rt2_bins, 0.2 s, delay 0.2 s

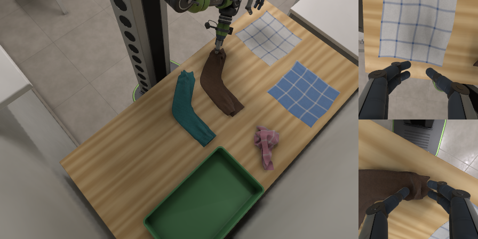R 253 94 827, 2 -6 -100, -26 96 -7, 36, tips 0 -27 146, 12 26 146, -12 26 146. L 321 332 904, 21 1 -98, -28 -96 -7, 30, tips 0 24 145, 12 -23 146, -12 -23 146. Base. Camera 441 -624 1750, -16 29 -94, 86 51 1

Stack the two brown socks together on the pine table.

0 130 124 127 128 128 128 182 128 128 128 128 128 128 128 128 128 128 128 128 128 128 128 194 128 128 128 128 128 128 128 128 128 128 128 128
